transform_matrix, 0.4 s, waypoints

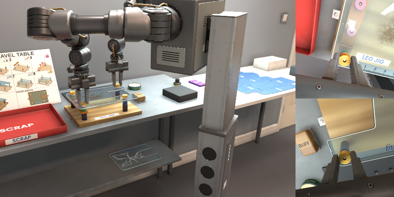R 460 -64 957, 0 0 -100, 52 86 0, 25. L 441 230 957, 0 0 -100, -46 -89 -1, 23. Base. Camera -404 1159 1453, 45 -82 -36, -87 -49 2
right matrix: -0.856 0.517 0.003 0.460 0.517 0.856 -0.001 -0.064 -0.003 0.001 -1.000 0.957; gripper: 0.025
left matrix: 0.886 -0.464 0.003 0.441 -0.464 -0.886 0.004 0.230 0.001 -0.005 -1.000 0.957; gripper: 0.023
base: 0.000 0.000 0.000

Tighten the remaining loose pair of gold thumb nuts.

right matrix: -0.186 0.983 0.003 0.460 0.983 0.186 -0.004 -0.063 -0.005 0.002 -1.000 0.954; gripper: 0.017
left matrix: 0.242 -0.970 0.005 0.442 -0.970 -0.242 -0.002 0.231 0.003 -0.004 -1.000 0.954; gripper: 0.017
